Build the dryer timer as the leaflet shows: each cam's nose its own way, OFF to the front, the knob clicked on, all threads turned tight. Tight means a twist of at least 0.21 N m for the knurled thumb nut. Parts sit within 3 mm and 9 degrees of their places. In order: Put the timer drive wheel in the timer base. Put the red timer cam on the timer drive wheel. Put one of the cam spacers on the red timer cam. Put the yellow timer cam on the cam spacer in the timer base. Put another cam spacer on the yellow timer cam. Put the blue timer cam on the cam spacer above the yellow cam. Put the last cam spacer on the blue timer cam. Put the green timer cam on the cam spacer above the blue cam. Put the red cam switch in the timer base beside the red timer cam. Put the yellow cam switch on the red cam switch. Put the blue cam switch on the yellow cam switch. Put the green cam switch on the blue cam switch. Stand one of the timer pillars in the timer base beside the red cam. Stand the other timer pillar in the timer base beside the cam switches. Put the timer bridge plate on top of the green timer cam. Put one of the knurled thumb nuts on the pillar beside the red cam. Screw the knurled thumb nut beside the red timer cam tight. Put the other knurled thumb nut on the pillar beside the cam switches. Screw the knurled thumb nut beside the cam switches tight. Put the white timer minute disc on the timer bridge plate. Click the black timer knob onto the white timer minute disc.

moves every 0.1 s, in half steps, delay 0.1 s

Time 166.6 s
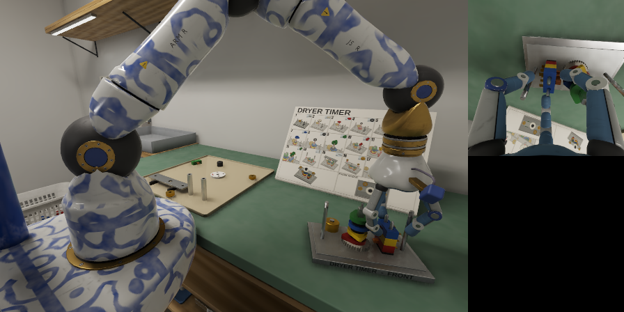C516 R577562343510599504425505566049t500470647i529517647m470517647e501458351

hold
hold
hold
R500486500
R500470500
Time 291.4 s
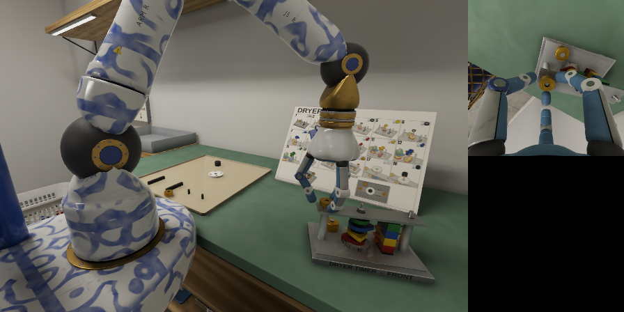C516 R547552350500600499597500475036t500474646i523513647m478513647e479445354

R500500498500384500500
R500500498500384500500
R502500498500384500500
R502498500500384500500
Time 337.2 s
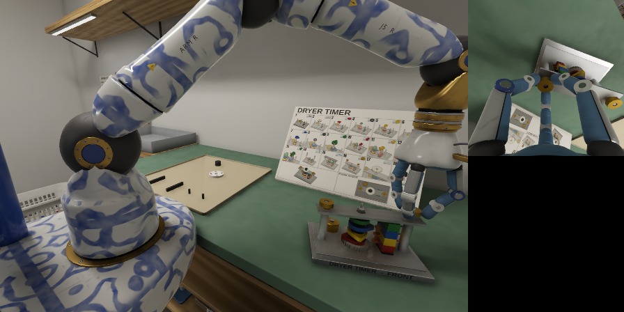C516 R584552340500600500412500547023t500481647i515508647m480511647e507462350

R498500502500612500500i490496495m512491495
R496500502502616500500t500511495i488497494m511490494
R498500504502618500500t500512494i486496493m512488493e501512532
R498500504500616500500m513488492
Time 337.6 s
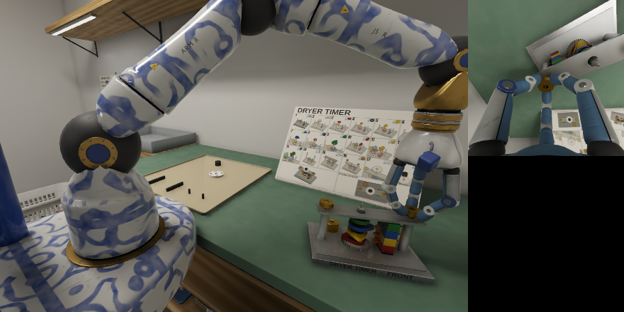C516 R583552340500600500477500597021t500483647i515507646m482512647e507463356

R500500506500618500500
R500500504502618500500i487497494m513488493
R502500504502616500500e505520530
R502500504500616502500
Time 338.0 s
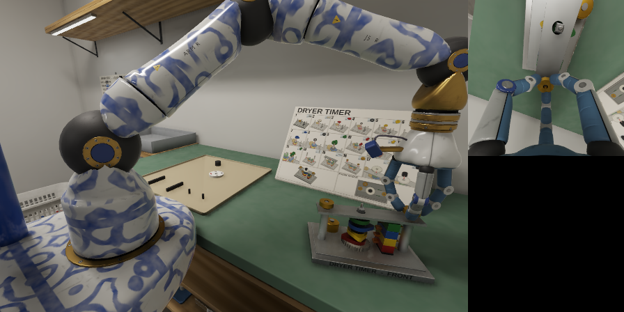C516 R583552341500600500570500571021t500483647i514507646m482511647e508468364

R502500504500618500500
R502500502502616500500
R504500502502616500500e506526524
R504500502500616500500
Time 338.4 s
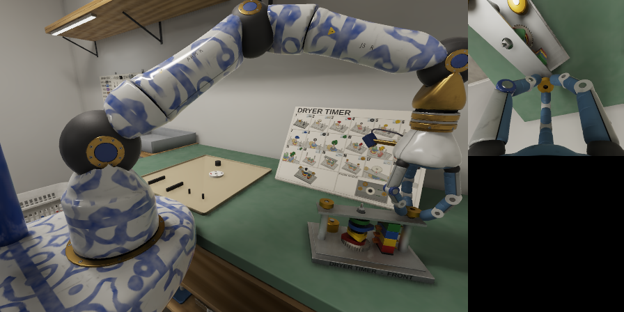C516 R584552341500600500600500500021t500483647i514508646m481511647e509471368

R502500500500618500500
R502500498502618500500e506524518
R502500498502616500500
R502500498500616500500
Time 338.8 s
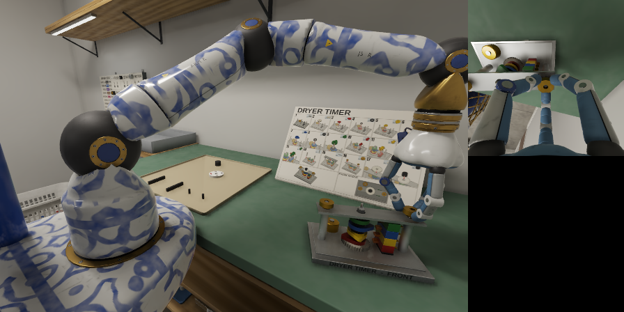C516 R584552341500600500563500422021t500483647i514508646m481511647e510477373

R502500498500618500500e506524516
R500500498500618500500i487497493m514487492
R500500498500616500500
R498500498500616500500e504524514
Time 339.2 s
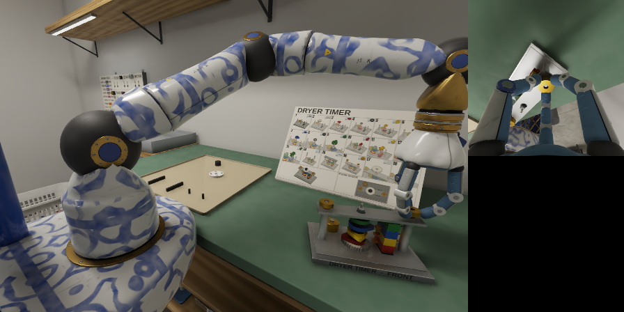C516 R585552341499600499478499402021t500483647i514508646m481511647e512482376

R498500498500618498500
R498500498500618498500
R496500498502618500500e504522512
R496500500502610500500t500509497i490497496m510490495
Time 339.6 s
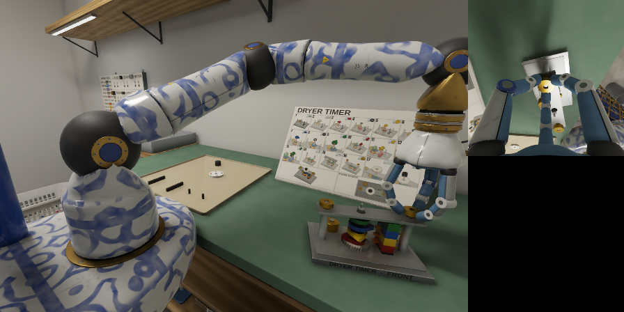C516 R584552340500600500410500456021t500483647i514509646m481511647e512486378

R496500500500566500500t500503499i497499499m504497499
R498500502500522500500t500499500i500501500m500501500
Ri501501500m499501500
R498500500500492500500t500499500i501502500m498501500
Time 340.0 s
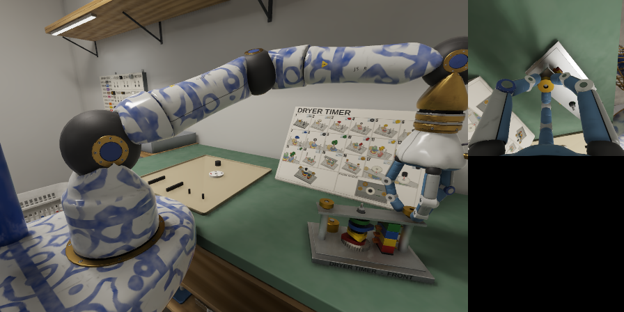C516 R584552340500600500400500496024t500481647i516508646m481512647e513489380

R500500500498450500500t500498500i501502500m497501500
R502500502498406500500t500494499i504504499m495502499e498490494
R502500502500386500500t500493499i505503500m497502500
R502500502500384500500t500495499m499500499
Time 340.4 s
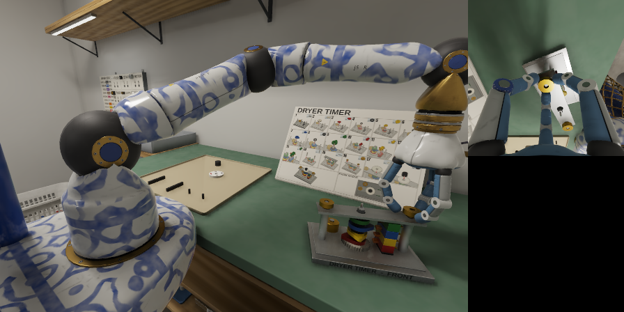C516 R584553341500600499413500450031t500477647i518511646m477513647e513487379

R500498502500384500500i503501501m501500500e496480490
R500498502498382500500
R500500502498382500500
R500500502500384500500e496478486
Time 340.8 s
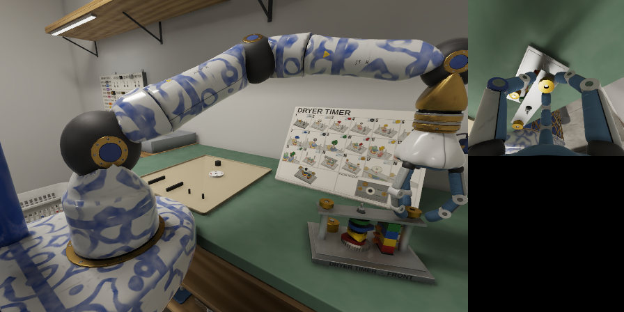C516 R584553341500600499497499400036t500473646i522513647m478513647e511481376

R498498502500384500500
R498498502500384500500
R498498502500382500500e496480484
R498500502500382500500
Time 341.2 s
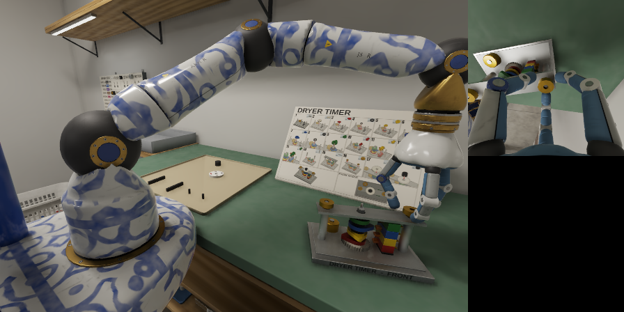C516 R584552341500600500576500435036t500473646i522513647m478513647e510476372

R498500502498384500500
R496498498498384500500
R496498498500382500500e496480480
R498500498500382500500
